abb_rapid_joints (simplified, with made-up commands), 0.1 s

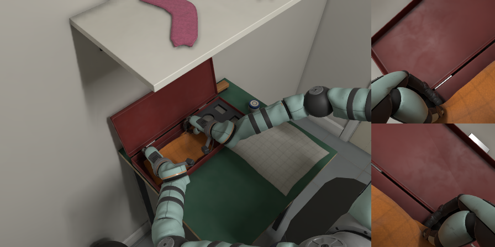R joints 68 12 -83 54 10 -57 125, 652 17 25, 47 13 -87, 88 -6 46, 0, tips 14 38 102, 18 49 104, 4 48 104. L joints 54 42 -71 75 -1 -44 116, 651 190 25, 47 -12 -87, -88 -7 -47, 0, tips 13 -36 102, 18 -48 105, 3 -49 103. Torso joints 277. Base. Camera 110 470 919, 49 -40 -77, -67 -74 -4
T_ROB_R: MoveAbsJ [67.7,12.3,-83.3,53.7,9.7,-57.0,124.8], v10, fine, tool0;
T_ROB_R: g_MoveTo 0.0;
T_ROB_R: Set_thumb [13.6,37.8,101.7];
T_ROB_R: Set_index [17.7,49.2,104.2];
T_ROB_R: Set_middle [3.6,48.2,103.6];
T_ROB_L: MoveAbsJ [53.7,41.8,-71.0,74.5,-0.7,-43.7,115.9], v10, fine, tool0;
T_ROB_L: g_MoveTo 0.0;
T_ROB_L: Set_thumb [13.4,-36.0,102.3];
T_ROB_L: Set_index [17.6,-48.1,104.5];
T_ROB_L: Set_middle [3.2,-48.6,103.5];
Set_torso [276.8];
Set_base [0.0,0.0,0.0];

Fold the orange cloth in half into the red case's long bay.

T_ROB_R: MoveAbsJ [67.7,12.3,-83.3,53.7,9.7,-57.1,124.8], v10, fine, tool0;
T_ROB_R: g_MoveTo 18.3;
T_ROB_R: Set_thumb [12.5,23.1,104.8];
T_ROB_R: Set_index [17.7,55.7,105.7];
T_ROB_R: Set_middle [3.6,55.8,105.5];
T_ROB_L: MoveAbsJ [53.7,41.8,-71.0,74.6,-0.7,-43.8,115.9], v10, fine, tool0;
T_ROB_L: g_MoveTo 17.8;
T_ROB_L: Set_thumb [12.4,-22.9,104.3];
T_ROB_L: Set_index [17.6,-55.6,105.5];
T_ROB_L: Set_middle [3.2,-55.1,105.4];
Set_base [-0.1,0.1,0.0];
